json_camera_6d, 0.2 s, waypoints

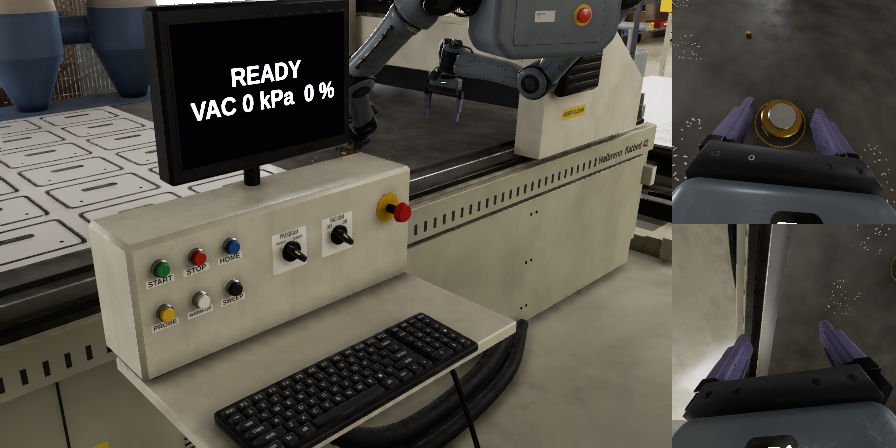R 346 -360 2199, -10 94 34, -88 -24 41, 94. L 45 -278 2331, -21 21 96, 97 -10 23, 80. Base. Camera 619, -1 -93 -37
{"right": {"position": [0.346, -0.360, 2.199], "rotation": [-0.462, 0.254, -0.850, -0.881, -0.243, 0.406], "gripper": 0.094}, "left": {"position": [0.045, -0.278, 2.331], "rotation": [-0.143, -0.974, 0.178, 0.968, -0.100, 0.232], "gripper": 0.080}, "base": [0.000, 0.000, 0.000]}

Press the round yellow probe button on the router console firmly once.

{"right": {"position": [0.345, -0.359, 2.199], "rotation": [-0.462, 0.254, -0.850, -0.881, -0.243, 0.406], "gripper": 0.094}, "left": {"position": [0.051, -0.295, 2.301], "rotation": [-0.142, -0.974, 0.178, 0.968, -0.099, 0.231], "gripper": 0.080}, "base": [0.000, 0.000, 0.000]}
